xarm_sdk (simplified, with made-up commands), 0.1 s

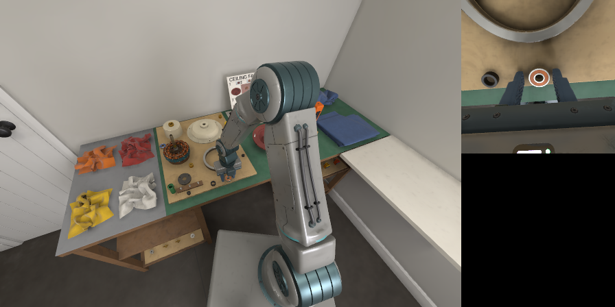R 424 216 28, 0 0 -100, 46 -89 0, 42. Base. Camera 0 158 717, 64 7 -77, 10 -99 0
arm.set_servo_cartesian([423.5, 215.8, 28.2, -179.8, 0.0, 27.7])
arm.set_gripper_position(326)
base.move(0.0, 0.0, 0.0)

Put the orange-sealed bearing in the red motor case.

arm.set_servo_cartesian([423.4, 215.8, 28.3, -179.8, -0.1, 27.6])
arm.set_gripper_position(288)
